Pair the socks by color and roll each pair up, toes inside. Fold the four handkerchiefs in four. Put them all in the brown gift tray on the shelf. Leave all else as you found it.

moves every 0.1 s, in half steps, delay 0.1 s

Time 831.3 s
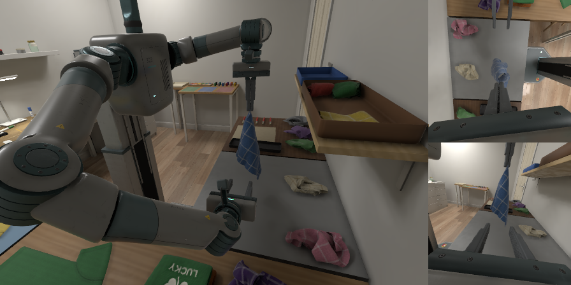C527 R516611387529526592596499470055e429542311 L532565440500600500400500509002e552496522

R503498508 L498498504500476500500
R503498510 L498496504500468500500
R503498512 L500496504500462500500
R503498512500500500497 L500496504500458500500
R503498512 L500496504500456500500
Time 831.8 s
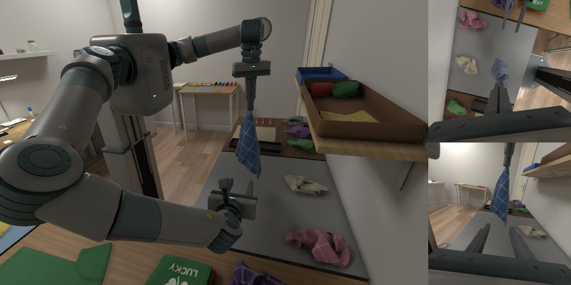C527 R517611388529526592595499470054e430543312 L532565440500600500401500488002e552495523

R505498512 L498496504500456500500
R505498512 L498496506500456500500
R505498512 L498498506500456500500
R505498512 L500498504500456500500
R505498514500498502500 L500498504500456500500
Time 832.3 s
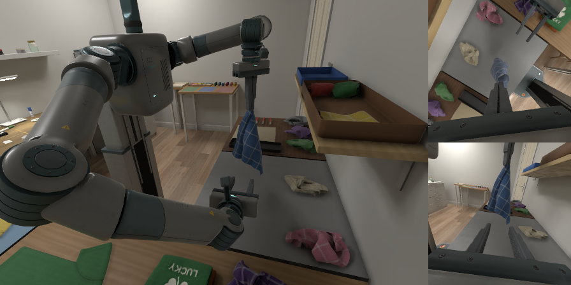C527 R518611390529526592595499470052e432543312 L532564441500600500412500452002e552493523

R503498514 L500496504500456500500
R503498512500500500497 L498496504500456498500
R503498510 L498496504500456498500
R505498512 L498498504500456500500
R505498512 L498498506500456500500e496486498
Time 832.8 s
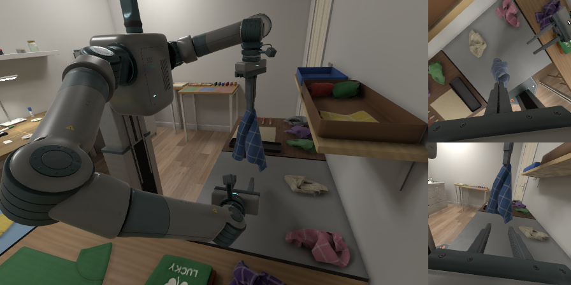C527 R519611392528526592596500471049e433544312 L532564441500600500433501425002e551491523

R505500512 L500498506500456500500
R505500512 L498498506500456500500
R505500512 L498498504500456500500
R505498512500500500497 L498498504500456500500
R505498512 L500498504498456500500
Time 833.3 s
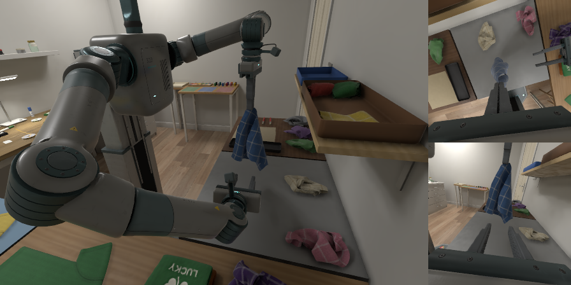C527 R521611394528526592596500471048e435545313 L532564441500600501462501407002e551489524

R505498512 L498498504498456500500
R505500514 L498498506500456498500
R505500512 L498498506500456498500
R505500512 L498498504500456500500
R505498510 L498498504500456500500
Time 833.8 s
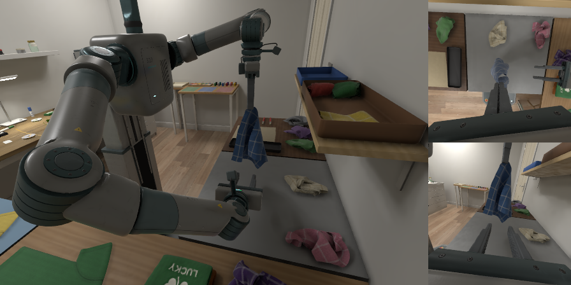C527 R522612397528526592596500471046e436546314 L533564442500600500496500400002e550487524

R505498512500500500497 L500498504500456500500
R505498512 L500498506500456500500
R505500514 L498498504500456500500
R505500514 L498498504500456500500
R505500514e518498505 L498498504500456500500
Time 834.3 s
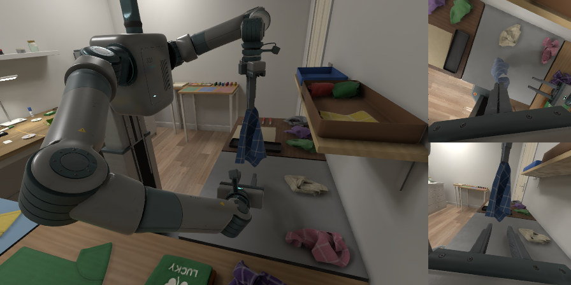C527 R524612399528525592596500471043e438547314 L533564442500600501529501404002e550485524

R505498512e516496503 L498498506500456500500
R505498512498500500497e516496503 L498498506500456500500
R505500512e514504505 L498498506500456498500
R505498512 L498498504500456498500
R505500512 L498498504498456500500
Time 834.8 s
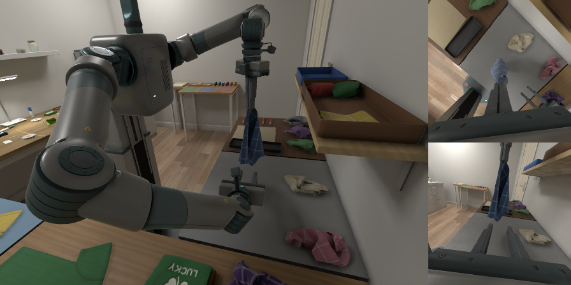C527 R525612401528526592596500471040e440546315 L533564443500600501557501418002e549483525

R505500512 L498500504498456500500
R505500512 L500498506500456500500
R505498512 L500498506500456500500
R505498512 L498498504500458500500
R505498512 L498498504500462500500e496488498
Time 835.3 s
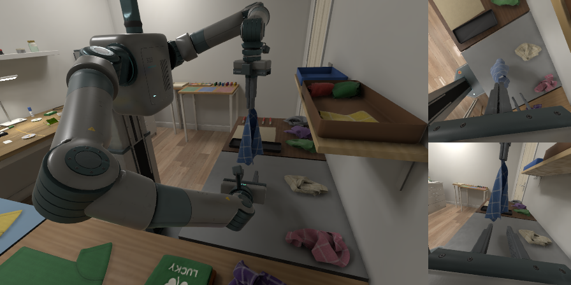C527 R526612403528526592596500471040e442547315 L533564443500600500583500444002e548481525

L498498504500468500500
R503498508 L498498504500474500500
L498498502500482500500e494484496
R500498506 L498498502500488500500e490476495
hold
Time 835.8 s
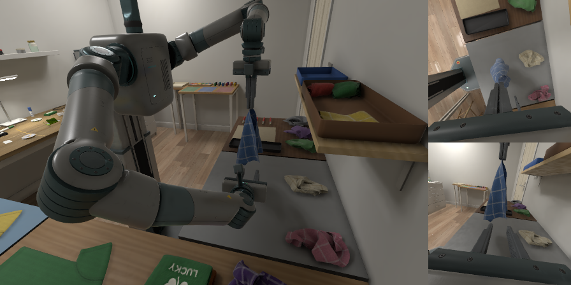C527 R527613404528526592596500471040e442547316 L533564443500600501592500461002e547476524

hold
hold
hold
hold
hold
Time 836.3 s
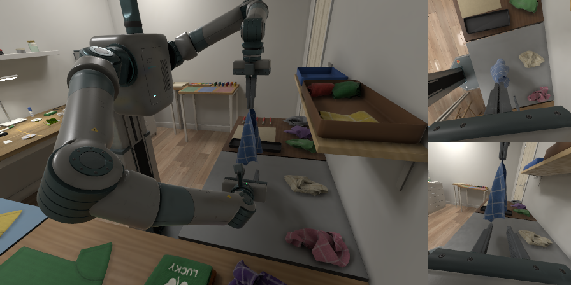C527 R527613404528526592596500471040e442547316 L533564443500600501592500462002e546475524

hold
hold
hold
hold
hold
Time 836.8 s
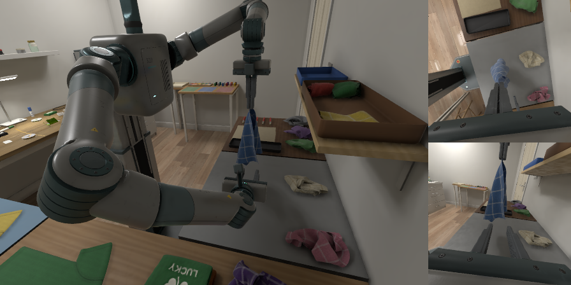C527 R527613404528526592596500471040e442547316 L533564443500600501592500462002e546475524

hold
hold
hold
hold
hold
